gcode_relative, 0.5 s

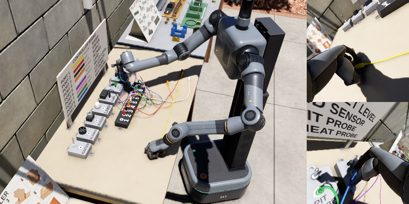R 664 -293 74, -1 -6 -100, 15 -99 6, 2, tips 17 36 123, 24 54 124, 6 54 125, -14 43 56. L 563 350 -1, 2 0 -100, -99 11 -2, 10, tips 17 -28 107, 26 -65 109, 6 -44 74, -13 -40 66. Base. Camera 822 1434 1361, -16 -73 -66, -98 19 3

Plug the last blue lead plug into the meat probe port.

T1 G91 G1 X-1.4 Y-2.1 Z-18.2 A0.0 B0.0 C0.0 S0.0
T1 M100 (thumb) 0.0 1.1 -0.1
T1 M100 (middle) 0.0 -0.2 -1.1
T2 G91 G1 X0.0 Y0.0 Z0.0 A0.0 B0.0 C0.0 S10.2
